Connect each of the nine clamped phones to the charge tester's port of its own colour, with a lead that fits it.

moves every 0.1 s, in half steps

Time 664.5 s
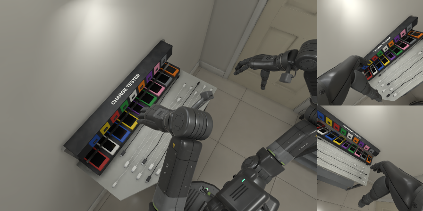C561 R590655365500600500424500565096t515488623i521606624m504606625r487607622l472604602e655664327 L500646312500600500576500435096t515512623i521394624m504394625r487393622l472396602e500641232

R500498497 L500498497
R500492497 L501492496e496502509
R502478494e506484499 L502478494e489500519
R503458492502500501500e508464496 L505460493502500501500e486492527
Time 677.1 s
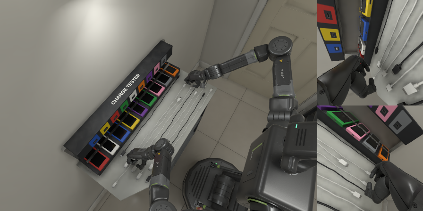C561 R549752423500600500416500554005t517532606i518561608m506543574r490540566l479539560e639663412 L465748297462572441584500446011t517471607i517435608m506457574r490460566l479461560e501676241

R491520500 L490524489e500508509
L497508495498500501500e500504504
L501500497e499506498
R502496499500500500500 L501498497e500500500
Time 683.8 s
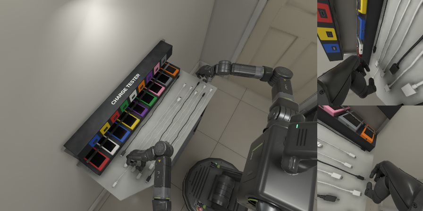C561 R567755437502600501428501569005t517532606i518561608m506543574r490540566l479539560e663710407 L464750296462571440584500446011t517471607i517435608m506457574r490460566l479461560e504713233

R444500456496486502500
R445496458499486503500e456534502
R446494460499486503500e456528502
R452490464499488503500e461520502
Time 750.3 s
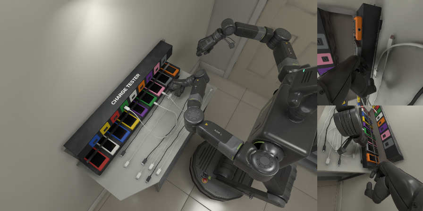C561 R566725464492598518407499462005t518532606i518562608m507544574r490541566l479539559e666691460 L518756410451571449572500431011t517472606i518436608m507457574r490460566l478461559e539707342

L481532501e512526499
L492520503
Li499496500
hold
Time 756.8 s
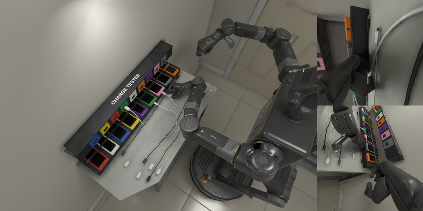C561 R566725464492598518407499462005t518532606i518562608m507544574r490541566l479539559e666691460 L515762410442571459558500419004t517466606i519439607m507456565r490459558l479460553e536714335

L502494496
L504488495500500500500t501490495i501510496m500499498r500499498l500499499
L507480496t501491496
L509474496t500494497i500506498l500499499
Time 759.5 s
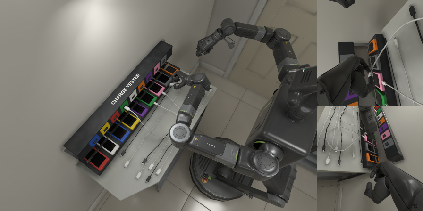C561 R566725464492598518407499462005t518532606i518562608m507544574r490541566l479539559e667691460 L518731412430572495506498400004t517467606i518440608m507455563r490457555l478458551e521697318

L485468503501536497500
L484470506499538498500i501504498
L483468504499538498500
L483470504500538500500i501505498
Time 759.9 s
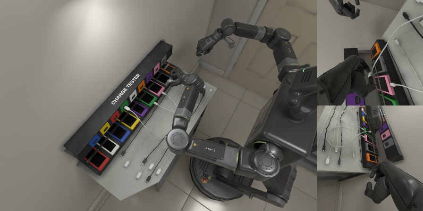C561 R566725464492598518407499462005t518532606i518562608m507544574r490541566l479539559e667691460 L515726414432572511481498402004t517467606i518440607m507455563r490457555l478458551e518693311

L483470504502536499500t501494497i501506497
L482470505501536497500t501493497i501507497
L478468507501538497500t501494497i501506497
L475468509499538498500t501492497i501507497
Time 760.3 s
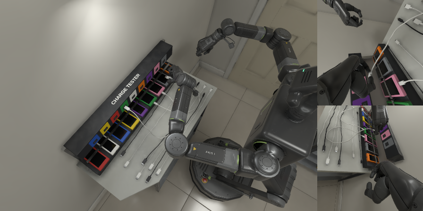C561 R566725464492598518407499462005t518532606i518562608m507544574r490541566l479539559e667691460 L511720416437573527458498409004t518467606i518440607m507455563r490457555l478458551e516690306

L465472516500536500500t501491496i502508496
L457474522500532500500t501490495
L458484523502522499500t501489495i502510495
L464490522
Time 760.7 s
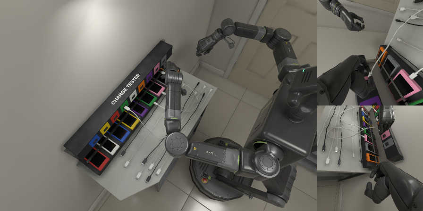C561 R566725464492598518407499462005t518532606i518562608m507544574r490541566l479539559e667691460 L504716421444573539441498419004t518467606i519440608m507455563r490457555l478458551e517688307

L479498512
Lt501492496i501507496
Lt500495498i500505498
L502498496
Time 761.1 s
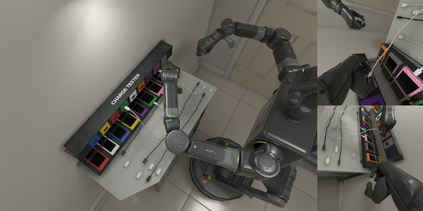C561 R566725464492598518407499462005t518532606i518562608m507544574r490541566l479539559e667691460 L501716423445573540440499420004t518467606i519440608m507455563r490457555l478458551e517689309

hold
hold
L497498499
L494498502498498501500e502490506
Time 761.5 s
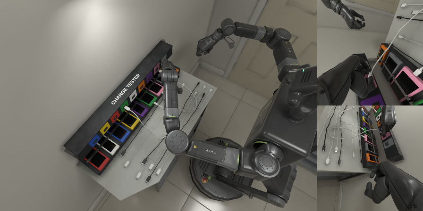C561 R566725464492598518407499462005t518532606i518562608m507544574r490541566l479539559e667691460 L501716423445573540440499420004t517467607i518440608m507455563r490457555l478458551e517689309

L492498503
L492498503
L492496503
L494496502
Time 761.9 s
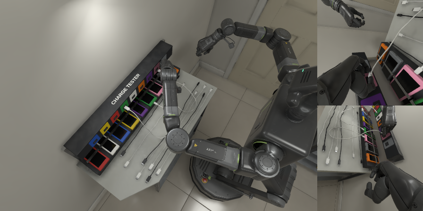C561 R566725464492598518407499462005t518532606i518562608m507544574r490541566l479539559e667691460 L500716424444573539441497420004t517467607i518440608m507455563r490457555l478458551e517688310

hold
L496498498
hold
hold
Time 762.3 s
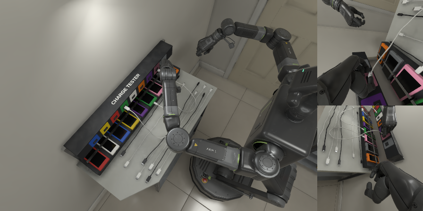C561 R566725464492598518407499462005t518532606i518562608m507544574r490541566l479539559e667691460 L499716424444573539441498420004t517467607i518440608m507455563r490457555l478458551e518688311

Lt501494497i501506497
Lt501492496i501507496
Lt501491496i502508496r500500501
L499498498497500502500t501486492i502513493m500500501l501501501
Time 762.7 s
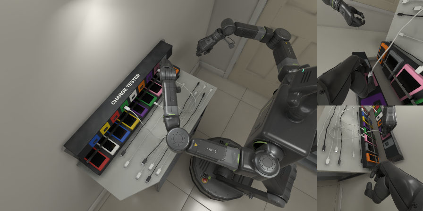C561 R566725464492598518407499462005t518532606i518562608m507544574r490541566l479539559e667691460 L499716424444573539441498420004t518467607i518440607m507455563r490457556l478458551e518688311

L497498499493500504500t502479487i504518488
L497498499492502506500t502481489i504517490
L496498501493502504500t502479487i504519488m500500499l500499500
L494500502498502501500t502477486i504520487r500499499
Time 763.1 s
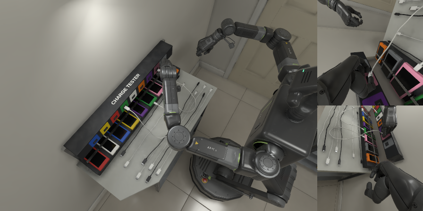C561 R566725464492598518407499462005t518532606i518562608m507544574r490541566l479539559e667691460 L499716424442573536440492420004t518467607i518440607m507455563r490457557l478458551e518686313

L494500502507500496500
L493500500512502492500
L491502501515502490500
L492502503507502496500
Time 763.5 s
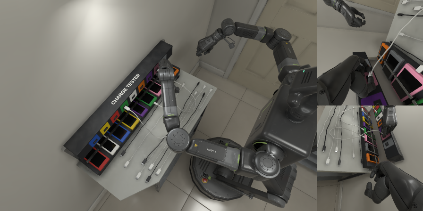C561 R566725464492598518407499462005t518532606i518562608m507544574r490541566l479539559e666691460 L498716425446573542439500421004t518466606i519440607m507455562r490457556l478458551e518689311

L492502503498500501500
L492500506493500504500
L492500506495500503500
L492502503497500502500
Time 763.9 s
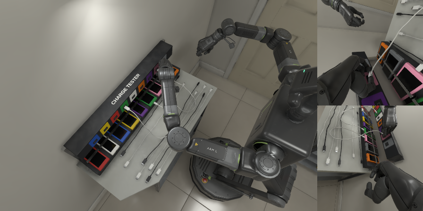C561 R566725464492598518407499462005t518532606i518562608m507544574r490541566l479539559e667691460 L498716425445573540439496421004t519466607i519440607m507455562r490457556l478458551e518688313

hold
hold
hold
hold
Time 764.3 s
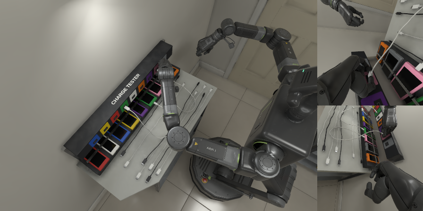C561 R566725464492598518407499462005t518532606i518562608m507544574r490541566l479539559e667691460 L498716425444573539439496421004t519466607i519440608m507455562r490457556l478458551e518688313

hold
L498498501
L497498502
hold
L495498503
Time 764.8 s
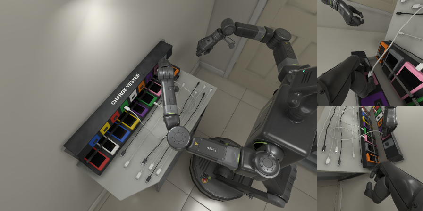C561 R566725464492598518407499462005t518532606i518562608m507544574r490541566l479539559e667691460 L497716425444573539439496421004t519466607i519440607m507455562r490457556l478458551e518688313

hold
hold
hold
hold
L499498498t501479487i503519488
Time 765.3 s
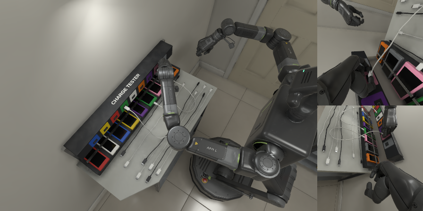C561 R566725464492598518407499462005t518532606i518562608m507544574r490541566l479539559e667691460 L497716426444573539439496421004t519466607i519440607m507455562r490457556l478458551e519688313

L502498496t500490495i501509495
Lt500501500i500501500
L502500496i500499500
L509500492503496501500t500502500i500498500
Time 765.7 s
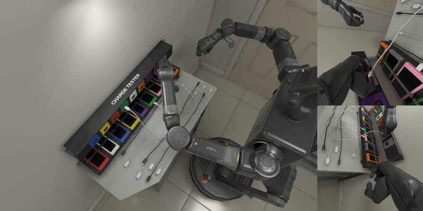C561 R566725464492598518407499462005t518532606i518562608m507544574r490541566l479539559e667691460 L498716425444573539439496421006t519468607i519439608m507455562r490457556l478458551e518688313

L518502483506492501500t500503501i500497500
L526502481508490502500t500504500i500496500
L526502481508490502500i500497500e492498474
L517500486t499501499m500501505r500502503l500502503e496496486
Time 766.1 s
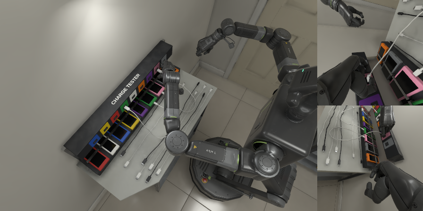C561 R566725464492598518407499462005t518532606i518562608m507544574r490541566l479539559e667691460 L501717423441571539444499417011t519471607i519435608m507455563r490457556l478458551e517689308

L509498492503498501500i499499500m500501506r500501503l500501503e498496489
Lt499500500m500499507r500501505l500501504
Lm500500506r500501503
Lm499500505r500503504l501502504
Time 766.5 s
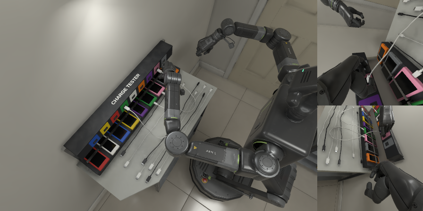C561 R566725464492598518407499462005t518532606i518562608m507544574r490541566l479539559e667691460 L502717422441570539444500417011t518471607i518434608m507456571r490459561l478459555e516688307

Lt499495500i500505500m499501504r500502505l501502504
L499498496
Lt500495500i500505500
L501500497i500505500
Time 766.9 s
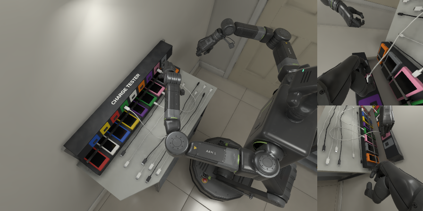C561 R566725464492598518407499462005t518532606i518562608m507544574r490541566l479539559e667691460 L502717422441571539444500417004t517467607i518439608m506457574r490460565l478461559e516688307

Li500505500
Lt500499500
L499498498t500498500i500502500
Lt500499500
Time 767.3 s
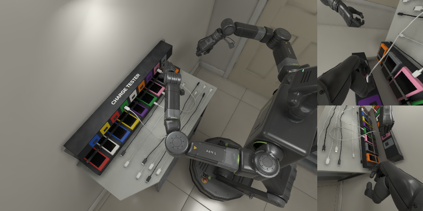C561 R566725464492598518407499462005t518532606i518562608m507544574r490541566l479539559e667691460 L502717422441571539444500417000t518465607i518443608m506457574r490460566l478461559e516688307

L496498501t500497497i501505497r500499500
L496496501t500499500i500501500
L494496502t500498498i501504498
L494496502t501494497i501507497m500500497r500500497l501499498
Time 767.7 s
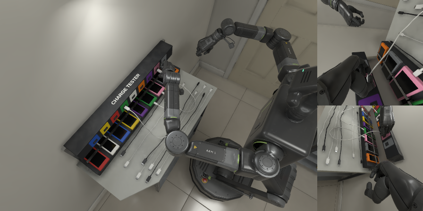C561 R566725464492598518407499462005t518532606i518562608m507544574r490541566l479539559e667691460 L501717423441571539444499417000t518463605i519445607m506457574r490459565l478461559e517688308

L492498503t501493496i502508496
L489496502t501494497i501506497m500500497r500500497l501499497
L487496502t500494498m500500497r500500497l501500498
L485496503t499496499i500504498m501500497l500500498
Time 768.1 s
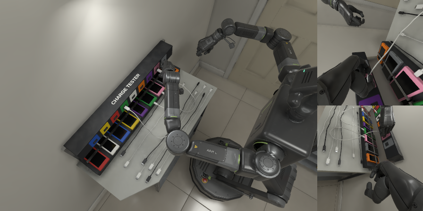C561 R566725464492598518407499462005t518532606i518562608m507544574r490541566l479539559e667691460 L501717424441571539444500417000t519463605i519446607m506457569r490460562l479460556e517688309

L482496505m501500497r500500497l500500498
L478494507t499497499i500503499m500500497l500500498
L477496506m500500497r500499497l500499498
Lt499496499i500504499m500500497l500499498
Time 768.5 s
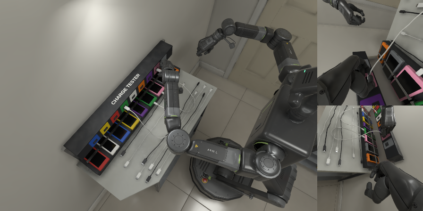C561 R567725464492598518407499462005t518532606i518562608m507544574r490541566l479539559e667691460 L500717424441571539444499417000t519463605i519446606m506456566r490459559l479460553e517688310

Lr500499498l500499498
Lm500499498r500499498l500499498
hold
hold
L493498500t499496499r499499500
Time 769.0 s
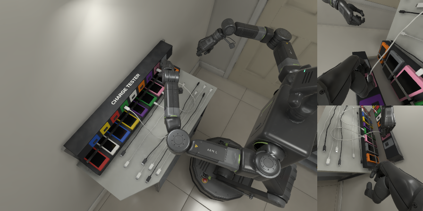C561 R567725464492598518407499462005t518532606i518562608m507544574r490541566l479539559e667691460 L500717424441571540444499417000t519463605i519446606m507456563r490458556l478458551e517688310

L501498497500500500500t499500500i500499500m500500503r500501502l500501501
L504498495t499505501i499492501r500501504l501502506
R501498497 L504496495t499509503i499489501m500500507r500502508l501502507
R500498493500502500500 L509480492t499510503i499490501m500501505
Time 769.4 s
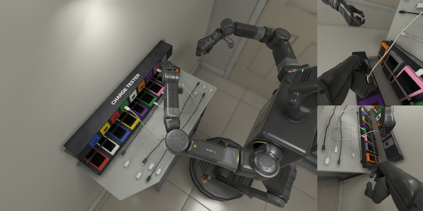C561 R566725464492598518407500462005t518532606i518562608m507544574r490541566l479539559e666691460 L500717424441571539444499417007t518468606i518437608m507456568r490460562l479461557e517688309

R499496488500506500500 L516464484t498508502m500500506l500500504
R493498483498510501500 L540466466t499503500m500500505r500500502l500500502
R491498479498512501500 L562484445t500500499r500500502
R488500474497514499500 L575500421500496500500t500498499e485494431
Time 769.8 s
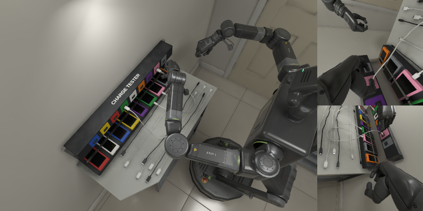C561 R565725462493598517405499468005t518532606i518562608m507544574r490541566l479539559e666691460 L508712417441571540444499417013t517473607i518434608m507456574r490460566l479461560e516686304

R487500473497516499500 L567506405500490500500
R485500469496518501500 L537512396500480500500
R483500468496520501500 L503514392500470500500
R482500466496520501500e484494501 L471514392500462500500
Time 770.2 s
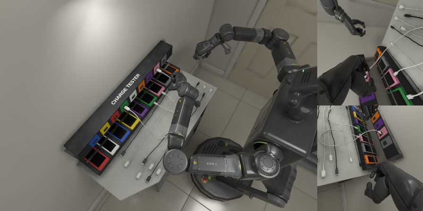C561 R562726456495599515402498480005t518532606i518562608m507544574r490541566l479539559e664691460 L514714398436570531456499410012t517472607i518434608m507456574r490460566l479461560e514687289

R482502466496520501500 L456512397499460498500
R482502466496522501500 L448512400499458498500
R482506466496522501500 L447512403500458500500
R482506466496522501500 L446514401500458500500
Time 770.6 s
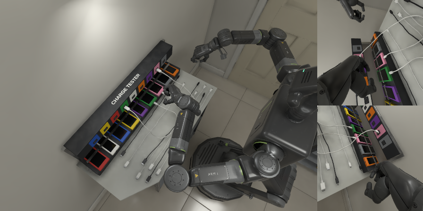C561 R558727450497599512400497494005t518532606i518562608m507544574r490541566l479539559e660691460 L504717379430570513482500402012t517472607i518434608m507456574r490460566l479461560e514689275

R483508468496520501500 L448512400500458500500
R481510467496520501500 L448512400500458500500e514500438
R480512470496522501500 L447512403498458501500e514498445
R480514470496522501500 L447512403498458501500e516498444
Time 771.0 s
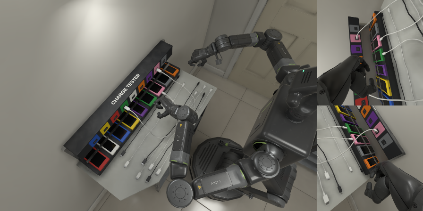C561 R555729444498600510400497508005t518532606i518562608m507544574r490541566l479539559e655692460 L494720359429570494509500400012t517472607i518434608m507456574r490460566l479461560e517690263

R480518470496522501500 L446512401500458500500
R478520471496520501500 L446512401500458500500
R478522471496520501500 L446512401500458500500
R477526472496520501500 L445512402498458501500
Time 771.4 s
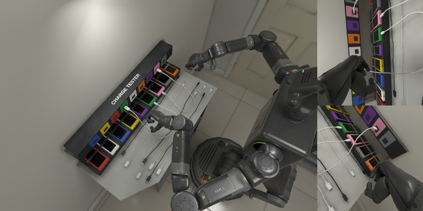C561 R550734439499600507402498522005t518532606i518562608m507544574r490541566l479539559e649694459 L483722340434571475536500407012t517472607i518434608m507456574r490460566l479461560e521690252

R475532473496522501500 L445512402500458500500
R473538474496522501500e458514492 L446516404500460500500
R473542477496522501500 L444522405500460500500
R472544480496520501500 L442534409498460501500e515504476
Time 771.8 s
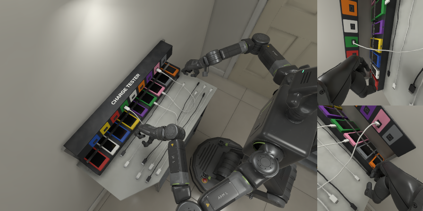C561 R545741434500600504406498535005t518532606i518562608m507544574r490541566l479539559e641697458 L473726321443571459559500419012t517472607i518434608m507456574r490460566l479461560e525691245

R473546482496518501500 L437546417498460501500e509504484
R476544485496516501500 L437564427500464500500
R478542486497514499500 L439576437500468500500
R482532491498512501500 L445578450501474502500
